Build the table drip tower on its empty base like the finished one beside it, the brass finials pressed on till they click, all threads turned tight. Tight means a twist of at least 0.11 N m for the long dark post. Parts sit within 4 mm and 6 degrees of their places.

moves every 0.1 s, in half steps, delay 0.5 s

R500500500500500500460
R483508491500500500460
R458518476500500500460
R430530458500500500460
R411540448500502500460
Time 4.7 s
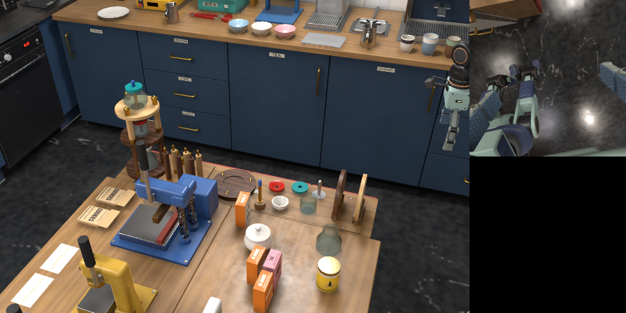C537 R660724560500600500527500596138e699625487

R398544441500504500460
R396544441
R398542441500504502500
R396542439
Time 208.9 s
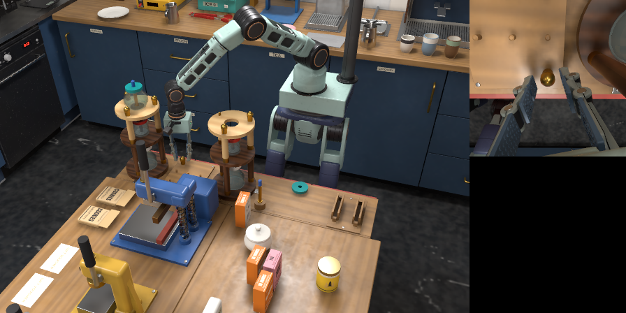C537 R441785625500600500400500509038e509663644

hold
hold
hold
hold
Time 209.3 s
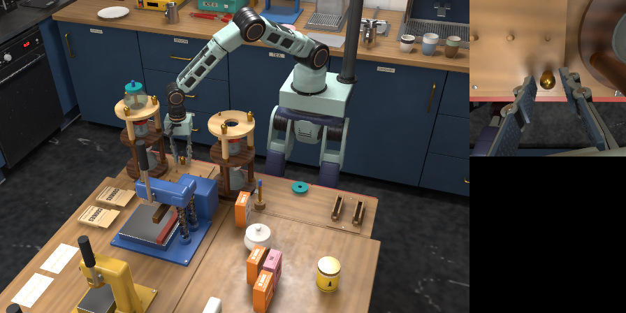C537 R441787625500600500400500510035e509663644

hold
R500488500
R502472500
R510434495e530464501
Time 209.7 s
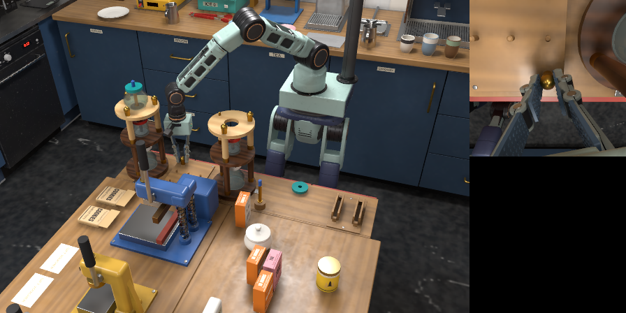C537 R441786624500600500400500509020e509663644

R521402488
R533380483
R538376480
R542376478
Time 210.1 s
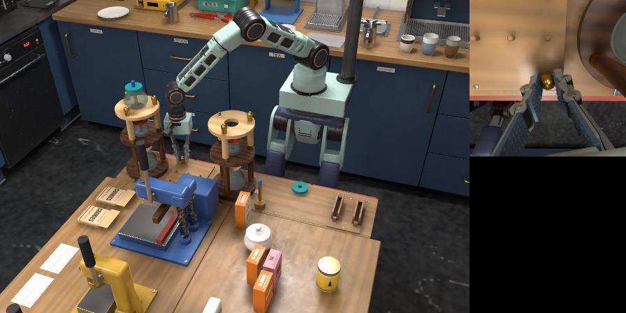C537 R441785624499600500400499510020e509663644

R548378474
R554380473
R556382471
R561388466
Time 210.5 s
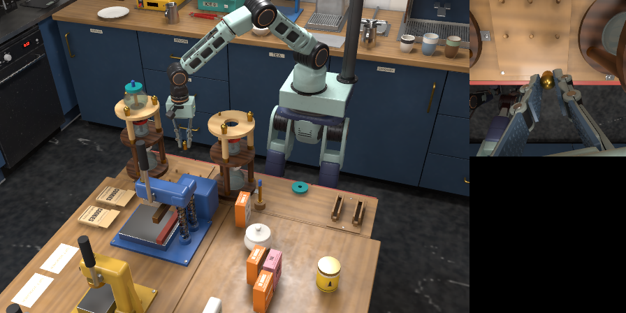C537 R447763622499600500400499510020e518652646

R569394462
R577406459
R580422456
R567462464
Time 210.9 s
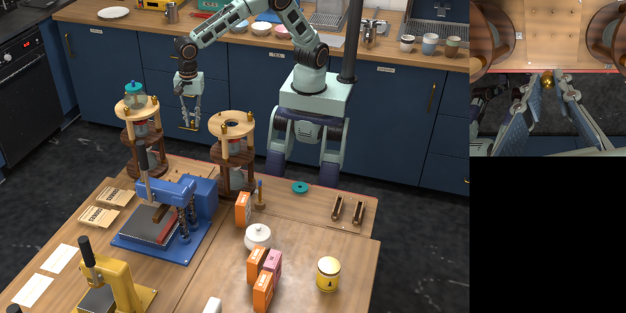C537 R457737616499600500400499510020e532640651

R548496474
R525508486
R508504495
hold
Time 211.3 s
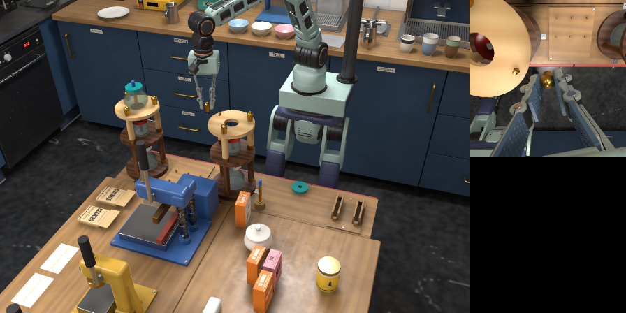C537 R473715607499600500400499510020e544632656

hold
R498504500
R498508500498500500500
R500514500
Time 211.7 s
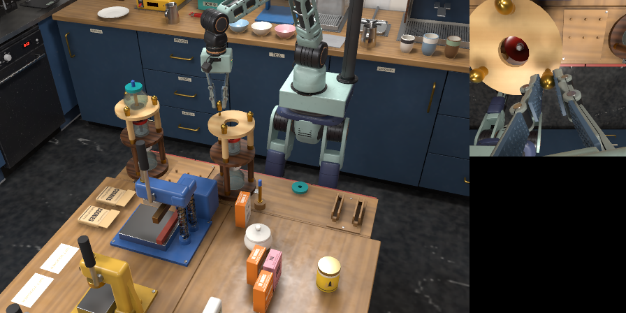C537 R482713603500600500400500510020e549630658

R500514500
R500516500
R500516500
R500516500
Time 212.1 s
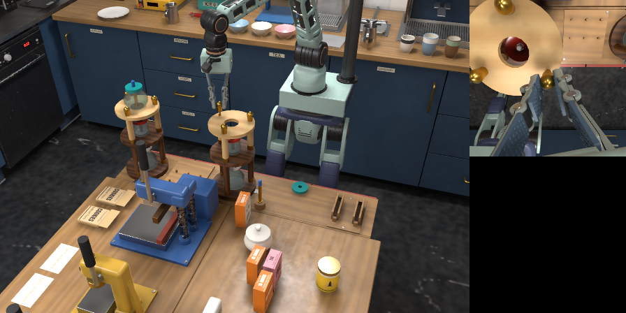C537 R481714603500600499400500510020e549630658

R500514500
R500518500
R500524500
R500530500
